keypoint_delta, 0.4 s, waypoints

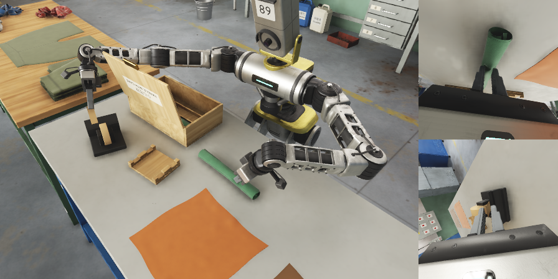R -448 661 951, 12 68 -72, -30 72 63, 14. L 101 740 665, -33 86 38, -75 0 -66, 16. Base. Camera 780, 0 66 76, 100 0 0

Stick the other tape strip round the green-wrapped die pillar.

R500502499500500499500500499 L500502500503500503496500497 B500500500
